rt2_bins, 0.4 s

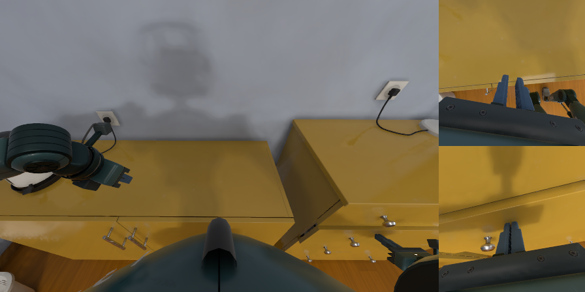R 287 -646 129, 79 -1 -61, -1 -100 0, 2. L 354 272 449, 38 -1 -93, -31 -94 -12, 15. Base. Head 0 43. Camera 112 0 799, 73 0 -68, 0 -100 0

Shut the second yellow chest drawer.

0 135 128 128 128 128 128 241 128 128 128 128 128 128 221 128 128 128 128 128
